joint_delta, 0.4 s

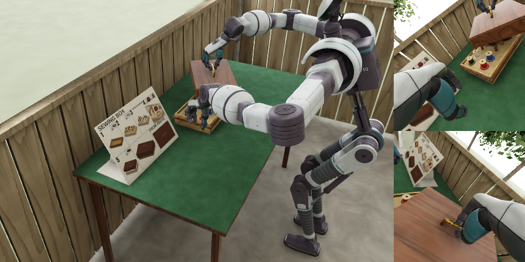R joints 106 40 -80 110 64 -65 36, 727 -7 236, -1 1 -100, 81 59 0, 6, tips 21 44 153, 29 70 154, 5 71 154. L joints 88 92 -75 123 74 -42 15, 576 424 158, 0 0 -100, -92 38 -1, 50, tips 21 -23 153, 30 -93 155, 6 -93 155. Torso joints 452. Base. Camera -146 1710 1158, 40 -71 -58, -87 -50 1

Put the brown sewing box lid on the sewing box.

R508445489516416418676494t502522492i500485494m501492496 L500501500501500501500501t500500500i500500500m500500500 B500500500
